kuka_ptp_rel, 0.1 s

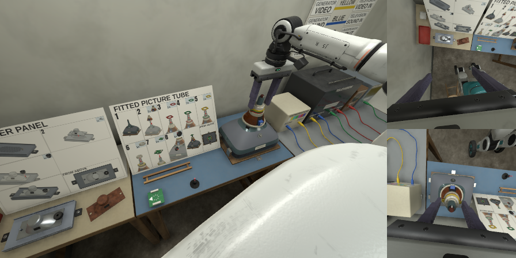R joints 88 84 -84 85 -91 94 18, 400 -564 239, 0 0 -100, 30 95 0, 66. L joints 152 43 -113 92 135 -110 48, 364 242 545, 0 0 -100, 0 -100 0, 128. Torso joints 394. Base. Head -36 46. Camera 135 -47 624, 56 -40 -72, -58 -81 0

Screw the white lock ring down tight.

R: PTP_REL {A1 0.03, A2 0.03, A3 0.02, A4 0.08, A5 -0.01, A6 0.04, A7 0.04}
R: GRIP(73.0)
L: PTP_REL {A1 0.03, A2 0.05, A3 0.01, A4 0.02, A5 0.00, A6 -0.02, A7 0.00}
